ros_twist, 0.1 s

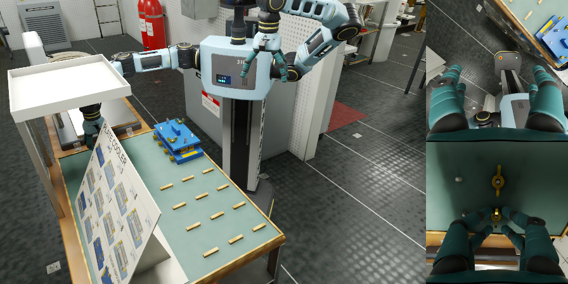R 547 -405 41, 0 -1 -100, 80 -59 0, 14, tips 18 -15 131, 19 15 131, -19 15 131, -19 -15 131. L 372 175 341, 0 0 -100, 0 -100 0, 112, tips 19 66 131, 19 -66 131, -19 -66 131, -19 66 131. Base. Camera 1299 331 710, -78 -28 -56, -33 94 -2

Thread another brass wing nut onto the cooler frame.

right_twist: {linear: {x: 0.000, y: 0.000, z: 0.000}, angular: {x: 0.00, y: 0.00, z: 0.00}}
right_gripper: {position: 0.014}
right_thumb: {thumb_x: 0.000, thumb_y: 0.000, thumb_z: 0.000}
right_index: {index_x: 0.000, index_y: 0.000, index_z: 0.000}
right_middle: {middle_x: 0.000, middle_y: 0.000, middle_z: 0.000}
right_ring: {ring_x: 0.000, ring_y: 0.000, ring_z: 0.000}
left_twist: {linear: {x: 0.000, y: 0.000, z: 0.000}, angular: {x: 0.00, y: 0.00, z: 0.00}}
left_gripper: {position: 0.112}
left_thumb: {thumb_x: 0.000, thumb_y: 0.000, thumb_z: 0.000}
left_index: {index_x: 0.000, index_y: 0.000, index_z: 0.000}
left_middle: {middle_x: 0.000, middle_y: 0.000, middle_z: 0.000}
left_ring: {ring_x: 0.000, ring_y: 0.000, ring_z: 0.000}
cmd_vel: {linear: {x: 0.000, y: 0.000}, angular: {z: 0.00}}
